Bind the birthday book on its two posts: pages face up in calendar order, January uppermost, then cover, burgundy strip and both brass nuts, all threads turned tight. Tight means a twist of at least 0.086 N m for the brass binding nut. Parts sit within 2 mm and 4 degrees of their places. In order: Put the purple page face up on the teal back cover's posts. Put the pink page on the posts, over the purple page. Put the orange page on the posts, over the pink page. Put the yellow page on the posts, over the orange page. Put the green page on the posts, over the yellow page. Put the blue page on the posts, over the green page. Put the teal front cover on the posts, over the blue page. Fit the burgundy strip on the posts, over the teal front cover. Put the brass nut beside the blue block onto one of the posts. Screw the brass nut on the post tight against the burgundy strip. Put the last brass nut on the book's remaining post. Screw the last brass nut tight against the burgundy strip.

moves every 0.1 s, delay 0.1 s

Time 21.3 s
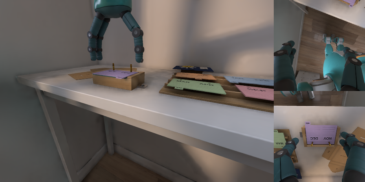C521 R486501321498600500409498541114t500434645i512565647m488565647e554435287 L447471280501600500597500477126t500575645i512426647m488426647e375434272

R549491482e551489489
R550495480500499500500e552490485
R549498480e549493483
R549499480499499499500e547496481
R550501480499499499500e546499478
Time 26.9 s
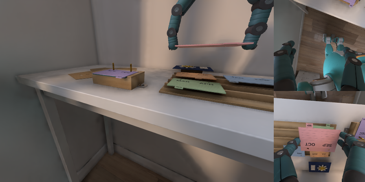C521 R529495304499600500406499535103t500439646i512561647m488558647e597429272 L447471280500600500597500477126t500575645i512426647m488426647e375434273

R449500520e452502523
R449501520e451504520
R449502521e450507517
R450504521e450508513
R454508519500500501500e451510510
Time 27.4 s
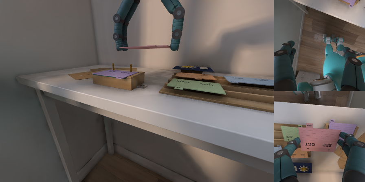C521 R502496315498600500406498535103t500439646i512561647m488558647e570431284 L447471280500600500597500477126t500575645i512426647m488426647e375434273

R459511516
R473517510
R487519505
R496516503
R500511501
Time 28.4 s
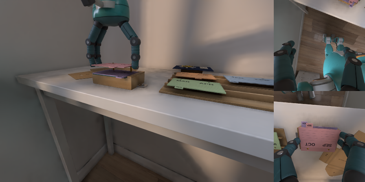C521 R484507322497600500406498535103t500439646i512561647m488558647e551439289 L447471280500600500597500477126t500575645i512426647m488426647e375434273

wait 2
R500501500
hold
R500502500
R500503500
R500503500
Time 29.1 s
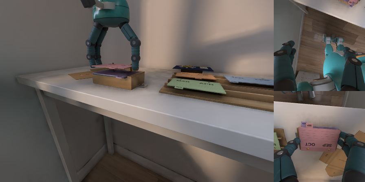C521 R484507322497600500406498535103t500439646i512561647m488558647e551440289 L447471280500600500597500477126t500575645i512426647m488426647e375434273

R500503500
hold
hold
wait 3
R500501500
R500503500t500505501i500495501m500497500
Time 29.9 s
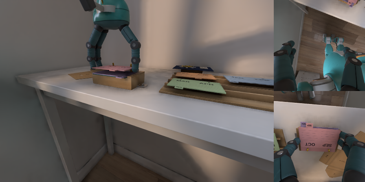C521 R484508322497600500406498535103t500439646i512561647m488558647e551440289 L447471280500600500597500477126t500575645i512426647m488426647e375434273

Rt500502500i500498500m500499500
Rt500499500i500501500m500501500
Rt500498500i500502500m500502500
Rt500497500i500503500m500504500
Rt500497500i500504500m500504500
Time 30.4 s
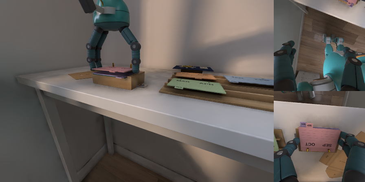C521 R484509322497600500406498535107t500437645i512563647m488560647e551441289 L447471280500600500597500477126t500575645i512426647m488426647e375434273

Rt500497500i500502500m500504500
Rm500503500
hold
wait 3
R500493500
R501485500
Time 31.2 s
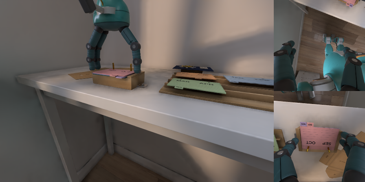C521 R484509322498600500406498535114t500433645i512565646m488565647e551441289 L447471280500600500597500477126t500575645i512426647m488426647e375434273

R507477501e505486496
R515473502e511483495
R530477505e525486495
R544485506e538491495
R552491507e544495494
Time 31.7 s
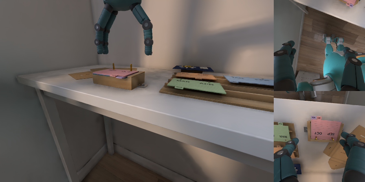C521 R493497324497600500406498535114t500433645i512565646m488565647e557434287 L447471280501600500597500477126t500575645i512426647m488426647e375434273

R553495508e542496492
R553499508500500499500e540500491
R552499508e538502490
R552502507e538504488
R552505507e536505487
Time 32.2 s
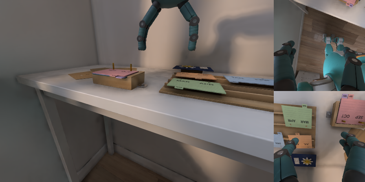C521 R522495328498600500406498535114t500433645i512565646m488565647e580433282 L447471280501600500597500477126t500575645i512426647m488426647e375434272

R550511507e532507488
R545518507501500499500
R531524505
R516526503
R506522501
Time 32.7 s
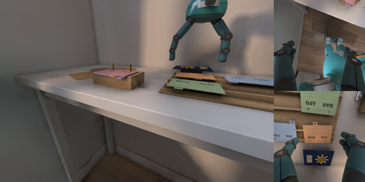C521 R544505331498600501406498535114t500433645i512565646m488565647e596438277 L447471280500600500597500477126t500575645i512426647m488426647e375434272

R502515500
R500508500
hold
hold
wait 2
R499505500499501501500
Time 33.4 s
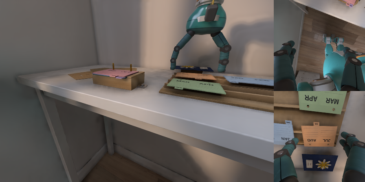C521 R545510331499600501406498535114t500433645i512565646m488565647e597442277 L447471280500600500597500477126t500575645i512426647m488426647e375434272

R499510500
R500512500
R500510500
R499508499
R499506499e498499501
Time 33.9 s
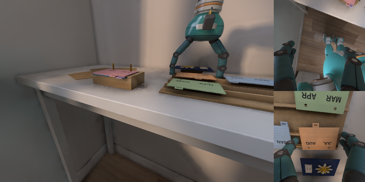C521 R544515331498600501407498536114t500433645i512565646m488565647e597444278 L447471280500600500597500477126t500575645i512426647m488426647e375434272

R500503500
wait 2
Rt500507500i500495500m500496500
hold
Ri500495500m500496500
Ri500495500m500496500
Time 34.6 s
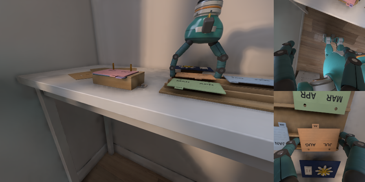C521 R544516331498600501407498536106t500438645i512562646m488562647e597444278 L447471280500600500597500477126t500575645i512426647m488426647e375434273

Rt500497500i500499500m500500499
Rt500501501i500497501m500499500
Rt500506502i500496501m500497501
Rt500508501i500493501m500494501
Ri500493501
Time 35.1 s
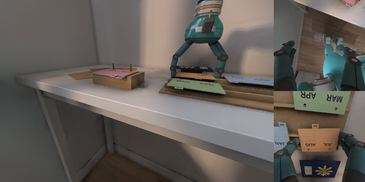C521 R544516331498600501407498536104t500438646i512560647m488559647e597444278 L447471280500600500597500477126t500575645i512426647m488426647e375434273

R500501500i500492501
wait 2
Ri500493501
R500499500
R500496500
R500491500
R500485500
R497477500
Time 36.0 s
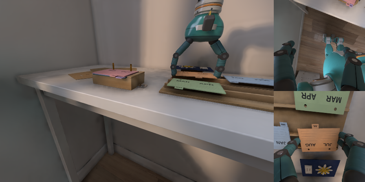C521 R544514331498600500407498536102t500439646i512559647m488558647e597443278 L447471280500600500597500477126t500575645i512426647m488426647e375434272

R491469499500501500500
R478467497
R464471494500501500500e476483507
R453478493500502500500e468484510
R448486493e464489512
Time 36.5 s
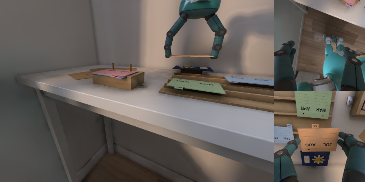C521 R535499330498600501407497537102t500439646i512559647m488558647e591436278 L447471280500600500597500477126t500575645i512426647m488426647e375434273

R446493492499502500500e461494513
R446498492499502500500e460498512
R445501492500502500500e458499510
R446503492500502500500e457500508
R448505493e457502506
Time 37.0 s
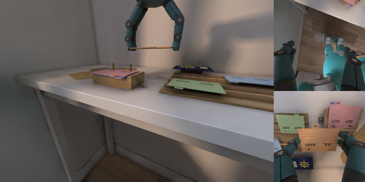C521 R507496326498600500409498541102t500439646i512559647m488558647e570433285 L447471280500600500597500477126t500575645i512426647m488426647e375434273

R451509493500501501500e459506505
R462515494
R478519497
R491518499
R498513500
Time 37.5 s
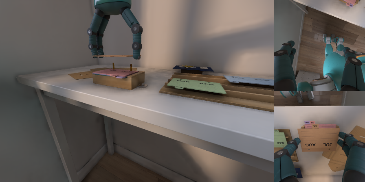C521 R485502322498600499409498542102t500439646i512559647m488558647e552436288 L447471280500600500597500477126t500575645i512426647m488426647e375434273

R500509500
R500507500
R500504500
hold
hold
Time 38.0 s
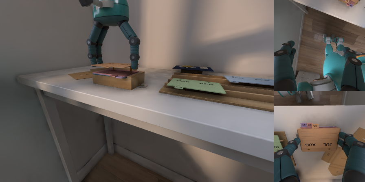C521 R484506322497600500409498542102t500439646i512559647m488558647e551439288 L447471280500600500597500477126t500575645i512426647m488426647e375434273

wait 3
R500500501500501500500
hold
R500501500500501500500
R500502500
R500503500
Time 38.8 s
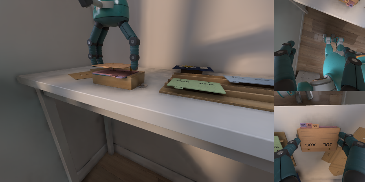C521 R484507323497600500410498543102t500439646i512559647m488558647e551439288 L447471280500600500597500477126t500575645i512426647m488426647e375434273

R500503500
R500503500
R500503500
hold
R500501500
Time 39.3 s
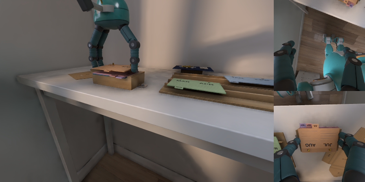C521 R484508323497600500410498543102t500439646i512559647m488558647e551440289 L447471280500600500597500477126t500575645i512426647m488426647e375434273

hold
hold
hold
R499500500t500508501m500493501
hold
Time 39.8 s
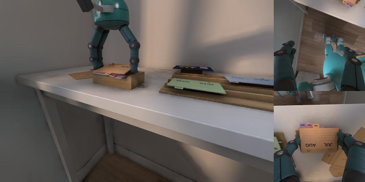C521 R484508323497600500410498543099t500440646i512554647m488558647e551440289 L447471280500600500597500477126t500575645i512426647m488426647e375434273

hold
hold
Ri500499500m500492501
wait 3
Rt500506501i500500499m500495501
Rt500505500i500501499m500495500
hold
Rt500503500i500500501m500496500
Rt500502500m500497500
Ri500501500
Rt500501501m500498501
R500499501497500502500
R500497501493500503500i500502500
R500497501491500504500t500503500i500499500m500497500
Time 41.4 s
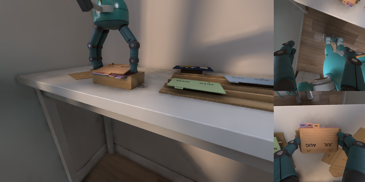C521 R484508323496600498410497543100t500439646i512555647m488559647e551441289 L447471280500600500597500477126t500575645i512426647m488426647e375434273

R500497500492499504500t500505500i500497500m500495500
R501498500495500503500t500507501i500496501m500493501
R500499500m500495501
Ri500498500m500497500
Rt500503500m500499500
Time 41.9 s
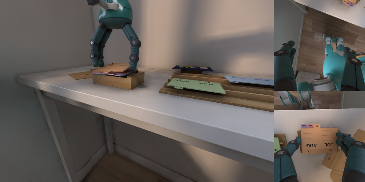C521 R484507323490599487410497544094t500442646i512552647m488554647e552444290 L447471280500600500597500477126t500575645i512426647m488426647e375434273

Rt500502500i500501500m500500499
Ri500502500m500501500
Rt500502500
Rt500502500
Rt500501500i500501499m500501500
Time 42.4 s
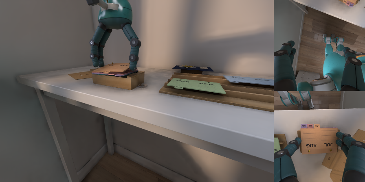C521 R484507323490599487410497544095t500441646i512552647m488554647e552444290 L447471280500600500597500477126t500575645i512426647m488426647e375434273

R500500500500499500500e499496499
R501501499500498500500
R502501499i500501500
R502502499500499499500m500501500
R502500500i500503500m500501500
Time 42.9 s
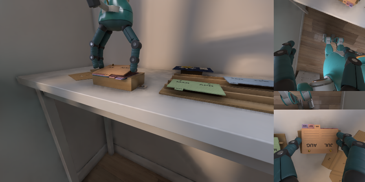C521 R484508322491599487409497542095t500442646i512554647m488555647e552444290 L447472280500600500597500477126t500575645i512426647m488426647e375434272

R501500500t500501500
Rt500500499i500503500m500501500
Rt500499500m500501500
Rt500499500
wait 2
Rt500495500i500506500m500507500
Rt500492500i500508500m500511499
Rm500511499
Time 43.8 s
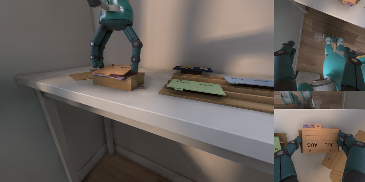C521 R484508322491599487409497541100t500440645i512558647m488558647e552444290 L447472280500600500597500477126t500575645i512426647m488426647e375434272

Rm500504500
Rm500499500
hold
hold
hold
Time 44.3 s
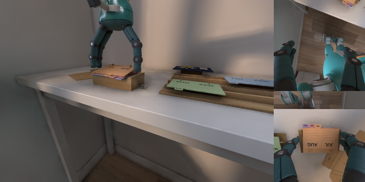C521 R484508322492599487409497541114t500433645i512564647m488565646e552444290 L447472280500600500597500477126t500575645i512426647m488426647e375434272

R500501502
R501502505
R501502506
R501502506
R501502506
R502503506
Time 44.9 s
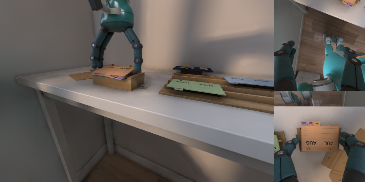C521 R485509324492599487409498541114t500433645i512564647m488565646e551445290 L447472280500600500597500477126t500575645i512426647m488426647e375434272

R501502504
hold
hold
Rt500505500i500496500m500495500
Rt500506500
Ri500496500m500495500
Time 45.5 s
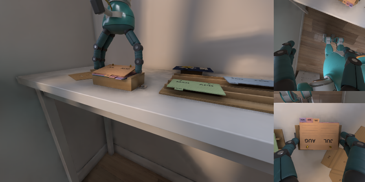C521 R485510326492599487409498541112t500434645i512564647m488564646e551446290 L447472280500600500597500477126t500575645i512426647m488426647e375434272

Rt500503500i500496500m500496500
Rt500500501i500499501m500498501
Rt500503501i500497501m500496501
Rt500505502i500496501m500495501
Rt500506501i500495500m500494500
Ri500495500
Rt500506500
Rm500494501
Rt500507501
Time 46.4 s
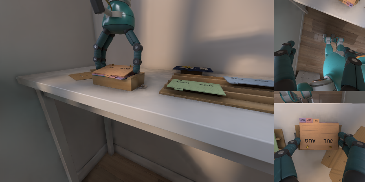C521 R485509326492599487409497541101t500439646i512558647m488558646e551446290 L447472280500600500597500477126t500575645i512426647m488426647e375434272

R500498500497500502500
R500497501493500504500
R501497501492500505500
R500498501492500504500
R500498501495500502500t500507500i500496500m500492500
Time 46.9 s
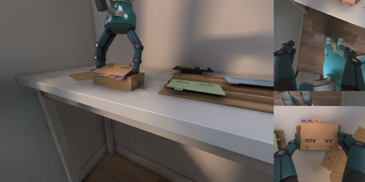C521 R485509326487597480409496542100t500440646i512555647m488559647e551448291 L447472280500600500597500477126t500575645i512426647m488426647e375434272

hold
hold
Rt500505501i500501500
Rt500504501i500502500m500494501
Rt500503501i500503500
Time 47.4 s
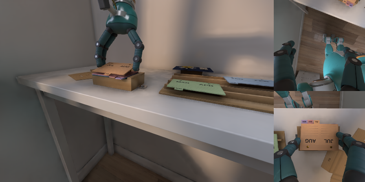C521 R485508326485596475409497542098t500440646i512553647m488559646e550450291 L447472280500600500597500477126t500575645i512426647m488426647e375434272

Rt500502500m500495501
Rt500502500m500496501
Rt500501500i500502500
Rm500497501
R501501500500499500500t500502501i500501500m500496501
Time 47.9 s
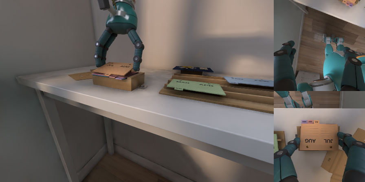C521 R485508326485596475409497542101t500439645i512555647m488559646e550450291 L447472280500600500597500477126t500575645i512426647m488426647e375434272

Rt500505501i500498500m500494501
R501500499500499500500t500508501i500496500m500493501
Rt500508501m500492501
R500500500t500508501i500497500
Rt500507501
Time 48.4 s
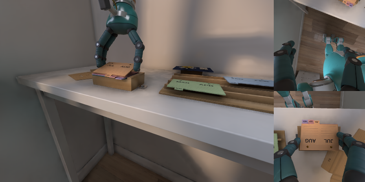C521 R486508326486596475409497541098t500440646i512553647m488558647e550450291 L447472280500600500597500477126t500575645i512426647m488426647e375434272

Rt500505500
Rt500504500i500501500m500493500
Rt500503500i500502500m500494500
Rt500503501m500495501
Rt500502501i500502500m500495501
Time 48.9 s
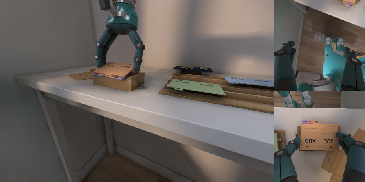C521 R486508326486596475409497540098t500440645i512553647m488558646e550450291 L447472280500600500597500477126t500575645i512426647m488426647e375434272

Ri500502500m500496501
Rt500502500
hold
R500500500500501500500t500503500
R500501500t500504501i500499500m500495501
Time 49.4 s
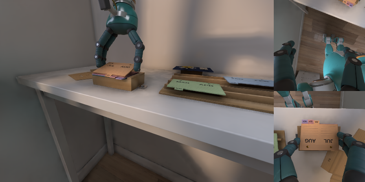C521 R486508326486596475409497540100t500439645i512555647m488558646e550450291 L447472280500600500597500477126t500575645i512426647m488426647e375434272

R501502500t500505501m500494501
hold
R500502500t500505501i500499500m500493501
R500502500
R500502500
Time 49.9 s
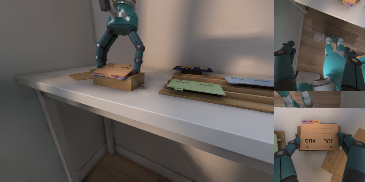C521 R486509326485596475409497541099t500440646i512555647m488558646e550450291 L447472280500600500597500477126t500575645i512426647m488426647e375434272

hold
hold
Rt500504500m500494500
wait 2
Rt500502501m500497501
Rt500500501i500501500m500500501
Rt500499500i500502500m500501500
Rt500497500i500503500m500503500
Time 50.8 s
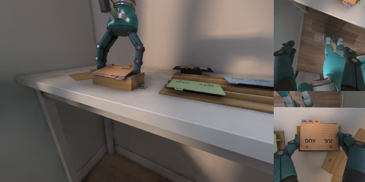C521 R486509326485596475409497541101t500439646i512555647m488559647e550451291 L447472280500600500597500477126t500575645i512426647m488426647e375434272

Rt500496500i500505500m500504500
Rt500495500i500509500m500506500
Rt500497500m500504500
hold
hold
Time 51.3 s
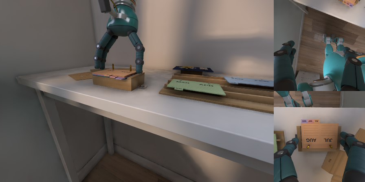C521 R486510326485596475409497541114t500433646i512564647m488565646e550451291 L447472280500600500597500477126t500575645i512426647m488426647e375434272

hold
hold
Rm500499500
Rt500501500
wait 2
R500492500
R501484500
R508476497e508485498
R517474491e521481497
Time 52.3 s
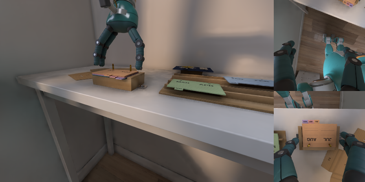C521 R486506326485596476409497541113t500434646i512564647m488565646e550449291 L447472280500600500597500477126t500575645i512426647m488426647e375434272

R531478484501500500500e539480495
R543485479501499499500e552482491
R550493476501499499500
R550495475502499499500
R551499475503500498500
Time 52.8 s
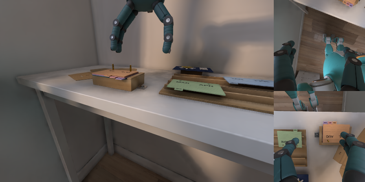C521 R503496317486596478409496540113t500434646i512564647m488565646e572440287 L447472280501600500597500477126t500575645i512426647m488426647e375434272

R551499475503500498500e551492476
R550500475502499498500e547492473
R550500475502499498500e545495470
R550500475502499498500e544498467
R550500475502499499500e543500463
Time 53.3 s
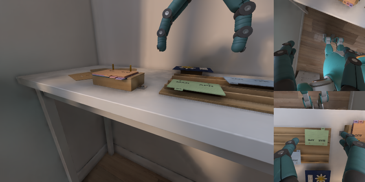C521 R531496304489598484408497540113t500434646i512564647m488565646e600436273 L447472280501600500597499477126t500575645i512426647m488426647e375434272

R550500475503499499500e539500460
R550501475503499498500e536501457
R550500476503499498500
R549500476502499498500
R550500476502500498500
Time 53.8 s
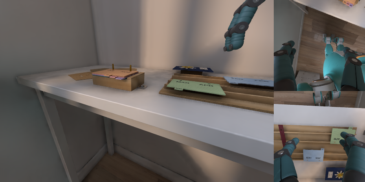C521 R558496291492599489408496538113t500434646i512564647m488565646e621437250 L447472280501600500597500477126t500575645i512426647m488426647e375434272

R550500476503500498500
R549500475503499498500
R549499475503499498500
R550500476503499498500
R549501476503499499500
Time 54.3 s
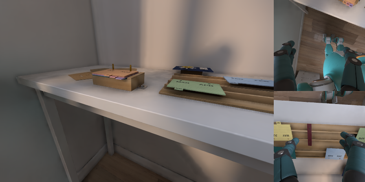C521 R585496277495600495407497537113t500434646i512564647m488565646e632441220 L447472280501600500597499477126t500575645i512426647m488426647e375434272

R550503476503500499500
R549504476503500498500e496509450
R547510477e494509456
R543516480501499499500
R532523485
